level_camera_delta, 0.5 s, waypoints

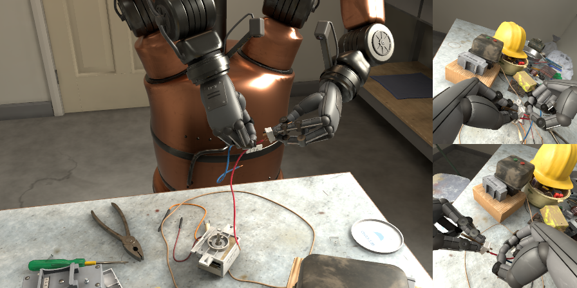R 56 351 599, 50 82 27, -4 33 -94, 0, tips 14 32 90, 16 43 92, 5 37 53, -8 37 47. L 98 338 601, -91 40 -11, -23 -24 94, 0, tips 13 -33 105, 20 -42 105, 5 -42 104, -8 -36 48. Camera 519, 0 51 86, 100 0 0

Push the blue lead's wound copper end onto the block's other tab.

R492477510497495492501t502505498i501495497m500500500r500500500 L500500500t501493498i500500499m500504498r500500500
